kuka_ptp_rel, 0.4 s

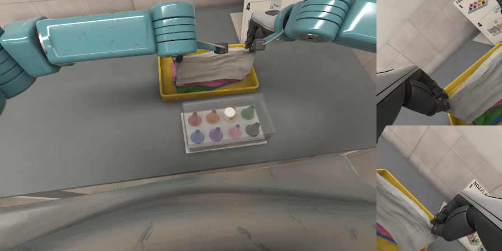R joints 73 63 -77 126 36 -69 68, 498 -245 172, 14 1 -99, 99 3 14, 0, tips 13 42 124, 21 50 126, 4 55 124. L joints 83 8 -88 102 32 -95 91, 496 -38 173, 14 0 -99, -99 -2 -14, 0, tips 16 -37 125, 22 -50 126, 4 -45 124. Torso joints 335. Base. Head -9 66. Camera 118 -9 547, 40 -6 -91, -15 -99 0

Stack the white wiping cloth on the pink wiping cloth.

R: PTP_REL {A1 -2.93, A2 -1.02, A3 -1.21, A4 -1.76, A5 -2.94, A6 1.58, A7 0.71}
L: PTP_REL {A1 -2.76, A2 0.07, A3 -1.31, A4 -1.60, A5 -1.65, A6 2.20, A7 0.39}
